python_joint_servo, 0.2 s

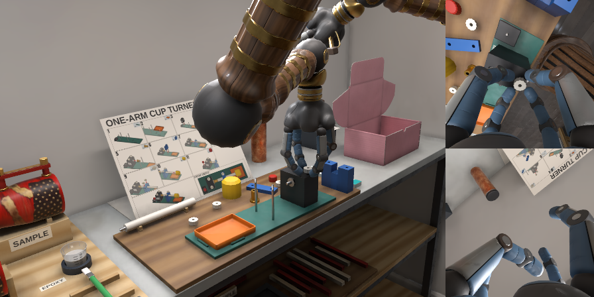R joints 83 52 -103 133 22 -61 38, 679 -242 389, 79 21 -58, 56 15 82, 18, tips 0 34 122, 71 16 184, 0 72 179, -77 0 179. L joints 24 34 -89 102 34 -101 141, 477 -84 128, 0 0 -100, -36 -93 -1, 33, tips 0 27 179, 26 0 178, 0 -26 179, -26 0 179. Torso joints 564. Base. Camera -144 686 515, 74 -59 -32, -63 -77 -5
right.servo_j([1.447, 0.912, -1.800, 2.319, 0.384, -1.063, 0.655])
right.gripper.move(0.018)
right.move_thumb(0.000, 0.034, 0.122)
right.move_index(0.071, 0.016, 0.184)
right.move_middle(0.000, 0.072, 0.179)
right.move_ring(-0.077, 0.000, 0.179)
left.servo_j([0.410, 0.585, -1.551, 1.781, 0.588, -1.757, 2.467])
left.gripper.move(0.033)
left.move_thumb(0.000, 0.027, 0.179)
left.move_index(0.026, 0.000, 0.178)
left.move_middle(0.000, -0.026, 0.179)
left.move_ring(-0.026, 0.000, 0.179)
torso.move(0.564)
base.move(0.000, 0.000, 0.000)

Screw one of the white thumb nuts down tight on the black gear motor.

right.servo_j([1.447, 0.913, -1.798, 2.320, 0.385, -1.064, 0.655])
right.move_thumb(0.000, 0.035, 0.121)
right.move_ring(-0.077, -0.001, 0.179)
left.servo_j([0.409, 0.597, -1.559, 1.781, 0.598, -1.751, 2.476])
left.move_index(0.025, 0.000, 0.178)
